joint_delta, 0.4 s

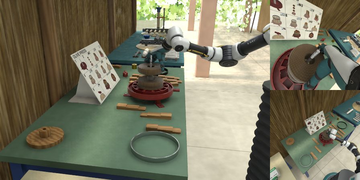R joints 19 54 96 20 -89 71, 475 -590 174, 14 3 -99, 35 -94 2, 96, tips 16 -25 117, 22 122 114, 4 114 122, -12 112 119, -28 109 99. Torso joints 303. Base. Camera 915 690 560, -23 -90 -36, -97 25 0

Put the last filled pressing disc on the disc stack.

R474476480474541507500t496528508i497466510m503475503r500500500l500501500 B500500500
